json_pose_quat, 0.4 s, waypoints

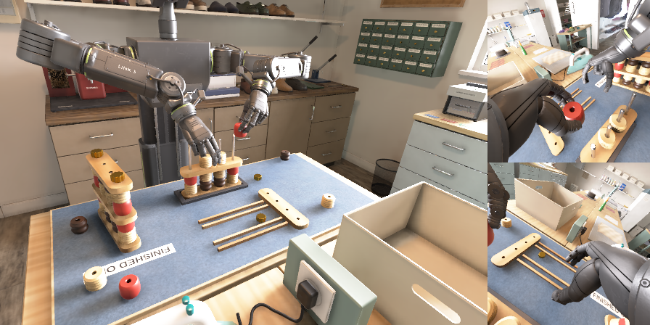R 524 -53 192, -3 28 -96, 100 8 -1, 57, tips 13 4 104, 20 74 105, 5 74 105, -8 33 54, -18 34 49. L 479 73 245, -15 -44 -88, -94 33 -1, 31, tips 13 -17 104, 20 -60 106, 5 -60 105, -8 -36 47, -18 -35 42. Base. Camera 1161 -347 526, -75 48 -45, 51 86 5
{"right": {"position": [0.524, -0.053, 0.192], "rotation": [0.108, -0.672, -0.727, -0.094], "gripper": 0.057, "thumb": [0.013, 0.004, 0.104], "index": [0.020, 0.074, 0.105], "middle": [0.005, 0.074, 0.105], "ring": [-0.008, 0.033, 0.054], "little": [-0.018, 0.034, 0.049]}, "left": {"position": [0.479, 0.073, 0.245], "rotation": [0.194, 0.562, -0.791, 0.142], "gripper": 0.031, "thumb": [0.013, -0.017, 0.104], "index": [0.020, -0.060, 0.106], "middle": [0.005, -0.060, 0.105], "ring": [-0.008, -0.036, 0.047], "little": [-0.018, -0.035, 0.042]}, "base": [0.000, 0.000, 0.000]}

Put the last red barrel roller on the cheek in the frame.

{"right": {"position": [0.630, -0.087, 0.155], "rotation": [0.092, -0.832, -0.527, -0.148], "gripper": 0.058, "ring": [-0.008, 0.034, 0.055], "little": [-0.018, 0.033, 0.050]}, "left": {"position": [0.430, 0.079, 0.246], "rotation": [0.205, 0.527, -0.815, 0.131], "gripper": 0.016, "thumb": [0.015, -0.048, 0.093], "index": [0.018, -0.044, 0.101], "middle": [0.005, -0.045, 0.099], "little": [-0.018, -0.034, 0.043]}}
